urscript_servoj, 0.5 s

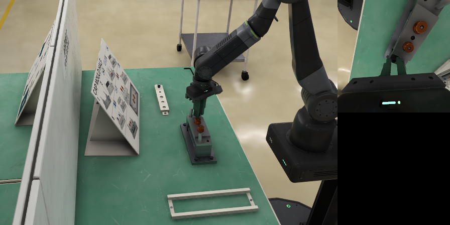R joints 13 34 103 0 44 -132, 447 -154 91, 0 0 -100, 87 50 0, 16. Torso joints 444. Base. Camera 797 1026 917, -16 -81 -56, -99 17 4
servoj([0.2196, 0.5884, 1.7890, -0.0045, 0.7622, -2.3057])
rq_move(219)
set_torso([0.444])
set_base([0.000, 0.000, 0.0000])

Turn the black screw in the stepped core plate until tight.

servoj([0.2194, 0.5894, 1.7855, -0.0043, 0.7651, -2.3043])
rq_move(255)
set_base([0.000, 0.000, -0.0001])
